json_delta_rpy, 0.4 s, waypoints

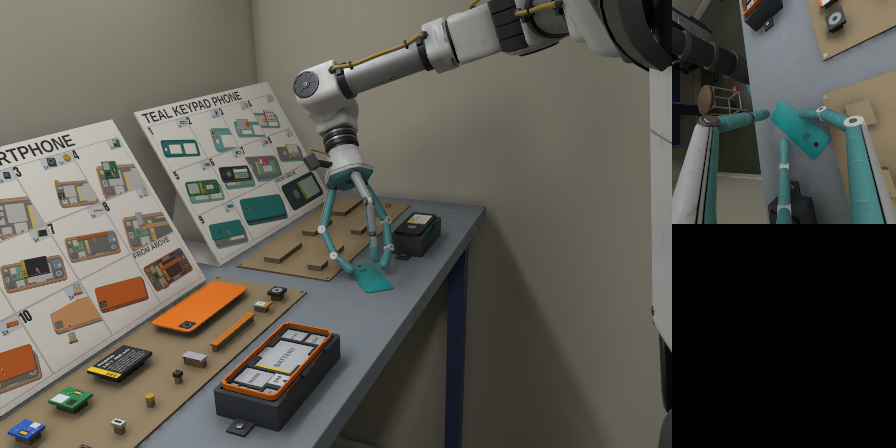R 323 -550 30, -28 57 -77, 34 -69 -64, 51, tips 0 -32 200, 28 16 199, -27 16 200. Base. Camera 204 380 431, 17 -93 -33, -99 -17 -4

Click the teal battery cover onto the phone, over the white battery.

{"arm": {"position": {"x": -1.0, "y": 2.0, "z": -9.7}, "rotation": {"roll": 0.3, "pitch": 0.1, "yaw": 0.0}, "index": {"index_x": -0.2, "index_y": -0.2, "index_z": -0.1}, "middle": {"middle_x": 0.0, "middle_y": 0.1, "middle_z": -0.1}}, "base": {"forward": -0.1, "left": 0.1, "turn_left": 0.0}}
